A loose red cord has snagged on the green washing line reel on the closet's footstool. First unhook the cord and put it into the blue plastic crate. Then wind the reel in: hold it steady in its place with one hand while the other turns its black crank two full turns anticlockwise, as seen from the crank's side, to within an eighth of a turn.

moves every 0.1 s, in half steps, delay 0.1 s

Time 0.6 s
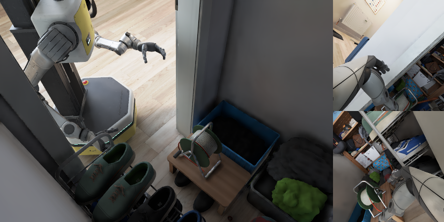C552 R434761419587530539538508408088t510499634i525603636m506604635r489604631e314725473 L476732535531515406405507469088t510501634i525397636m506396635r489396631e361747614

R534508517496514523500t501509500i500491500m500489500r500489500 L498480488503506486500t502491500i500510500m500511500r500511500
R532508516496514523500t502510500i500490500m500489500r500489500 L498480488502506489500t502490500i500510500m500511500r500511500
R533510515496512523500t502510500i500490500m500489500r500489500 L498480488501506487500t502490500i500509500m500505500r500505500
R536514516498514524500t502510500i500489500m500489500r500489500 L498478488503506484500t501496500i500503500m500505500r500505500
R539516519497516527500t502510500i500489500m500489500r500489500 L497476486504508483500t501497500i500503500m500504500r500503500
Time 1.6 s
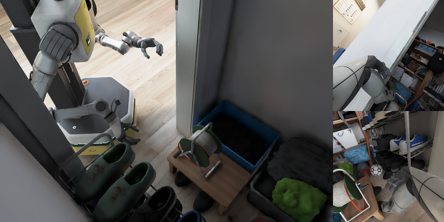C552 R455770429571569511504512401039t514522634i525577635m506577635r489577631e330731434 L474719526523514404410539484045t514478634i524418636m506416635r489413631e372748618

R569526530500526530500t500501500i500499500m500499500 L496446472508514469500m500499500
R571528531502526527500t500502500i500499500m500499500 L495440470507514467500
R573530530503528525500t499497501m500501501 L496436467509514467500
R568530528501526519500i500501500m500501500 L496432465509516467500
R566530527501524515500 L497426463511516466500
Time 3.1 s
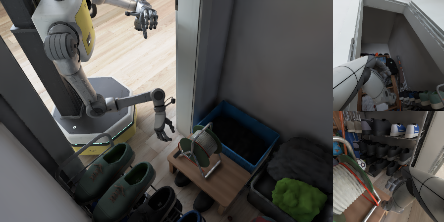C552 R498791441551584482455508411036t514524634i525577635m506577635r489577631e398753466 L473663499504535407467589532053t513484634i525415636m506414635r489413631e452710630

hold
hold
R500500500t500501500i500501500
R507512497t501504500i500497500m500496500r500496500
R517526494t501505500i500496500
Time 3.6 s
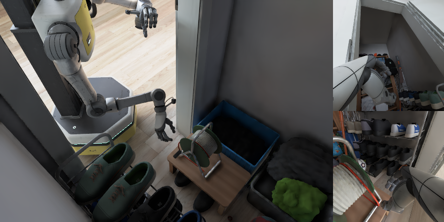C552 R498791441551584482455508411035t514525634i525577635m506577635r489577631e398753466 L473662498504536407469589533053t513484634i525415636m506414635r489413631e454707630

R526542488
R529552485t500504499i500499500
R529550485t501511497i499495499m500497499
R523542487t499500500i500501500m500499500e530494489
R518532491t500504499i500497499m500498499e526494488
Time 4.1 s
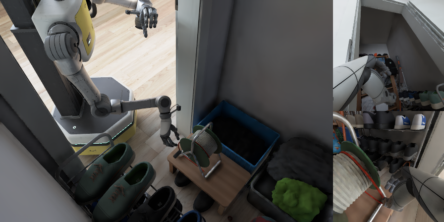C552 R505803438551584482455508411020t516535633i524571635m506571635r489573631e405752465 L473662498504536407468589533053t513484634i525415636m506414635r489413631e454707630

R514524493t499494502i501501501m500501501
hold
R502502499
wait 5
R498496501
hold
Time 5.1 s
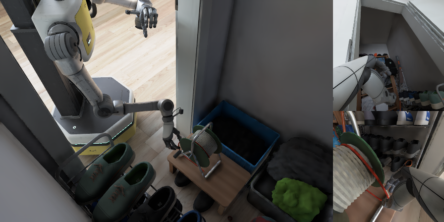C552 R508807437551584482455508411026t515530634i525572636m506572636r489573631e408751463 L473662498504536407468589533053t513484634i525415636m506414635r489413631e454707630

hold
hold
Rt501505500i500496500m500496500r500496500
Rt501506500i500494500m500494500r500495500
Rt501506500i500494500m500494500r500495500
Rt501505500i500494500m500494500r500495500
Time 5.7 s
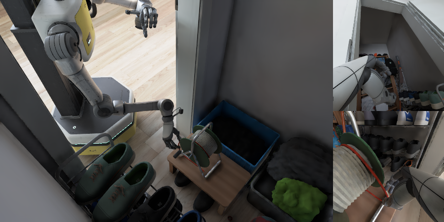C552 R508807437551584482455508411019t516533635i525569636m506569636r489570631e408751463 L473662498504536407468589533053t513484634i525415636m506414635r489413631e454707630

Rt501505500i500494500m500494500r500495500
Rt501505500i500494500m500494500r500495500
Rt501505500i500494500m500494500r500495500
Rt501505500i500493500m500494500r500495500
Rt501505500i500493499m500494499r500495500
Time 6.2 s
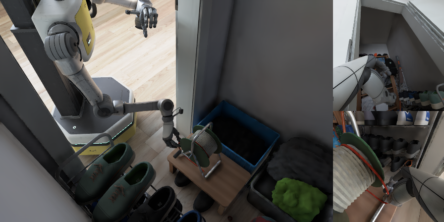C552 R508807437551584482455508411003t517541635i525560636m506560636r489563631e408751463 L473662498504536407468589533053t513484634i525415636m506414635r489413631e454707630

Rt501506500i499493498m500493499r500495500
Rt501507500m500493499r500495500
Rt501511497i499496499m500495498r500494500
Rt504528488i496487495m499489494r500495500
Rt506543478i494479490m498484491
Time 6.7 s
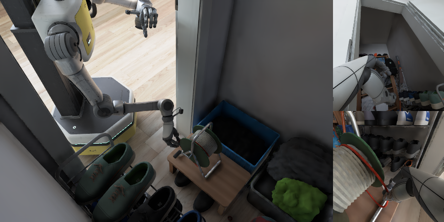C552 R508807437551584482455508411000t517542636i525553635m507557638r489555632e408751463 L473662498504536407468589533053t513484634i525415636m506414635r489413631e454707630

Rt507546474i494477487m498482490
Rt506545475m498483491
Rt506544475
Rt506543475i493477488
Rt506543476
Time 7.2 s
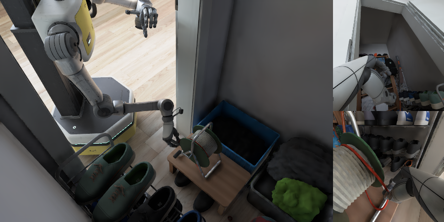C552 R508807437551584482455508411000t518545635i525552635m505555636r489551632e408751463 L473662498504536407468589533053t513484634i525415636m506414635r489413631e454707630

Rt506543476
R497492503t506543476
R493480509t506543476
R486468514500498500500t506543476
R485458516t506543476
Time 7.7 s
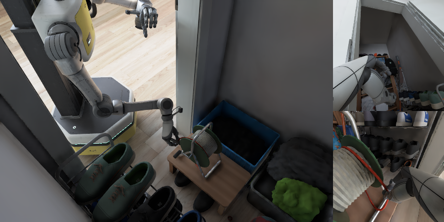C552 R507805438551584482455509411000t518545635i526552635m505555636r489551632e407751464 L473662498504536407468589533053t513484634i525415636m506414635r489413631e454707630

R486444520499494503500t506543476
R488426526500488504500t506543476
R495410527498480505500t506543476e489502493
R503402525496476506500t506543476e498500484
R514402520496470506500t506543476e511498479
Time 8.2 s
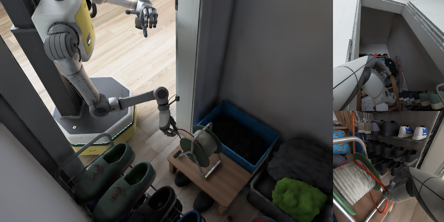C552 R504787444550585487465506407000t518545635i526552635m505555636r489551632e402753465 L473662498504536407468589533053t513484634i525415636m506414635r489413631e454707630

R523402517496466506500t506543476e522496474
R530404512494464507500t506543476e533492468
R537406508494462507500t506543476e542488463
R540412504494462507500t506543476e545484462
R543414501494462507500t506543476e551482460
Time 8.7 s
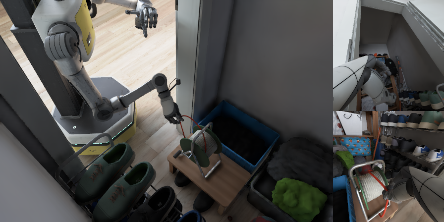C552 R511762448547588498495501400000t518545635i526552635m505555636r489551632e408751457 L473662498504536407468589533053t513484634i525415636m506414635r489413631e454707630

R546418498493462505500t506543476e555478458
R549420494493462505500t506543476e556474456
R552424491493462505500t506543476e556470456
R556426490493462505500t506543476e558464455
R561430486493462503500t506543476e558462455
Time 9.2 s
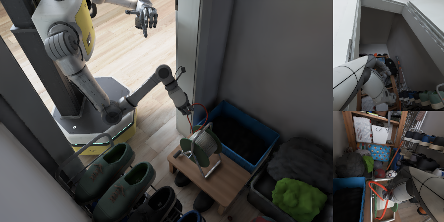C552 R524742448541591508529495404000t518545635i526552635m505555636r489551632e423745447 L473662498504536407468589533053t513484634i525415636m506414635r489413631e454707630

R565434484493462503500t506543476e557458453
R570440482493462503500t506543476e558454455
R575446483491462504500t506543476e559448457
R579454483489462504500t506543476e558444461
R584462484489464504500t506543476e558442466
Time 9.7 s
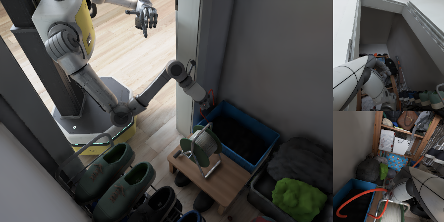C552 R540728445534593513557490418000t518545635i526552635m505555636r489551632e438733435 L473662498504536407468589533053t513484634i525415636m506414635r489413631e454707630

R584470486489464504500t506543476
R583478493488466507500t506543476
R581488500486466509500t506543476
R579496507485466510500t506543476
R576504510485466510500t506543476
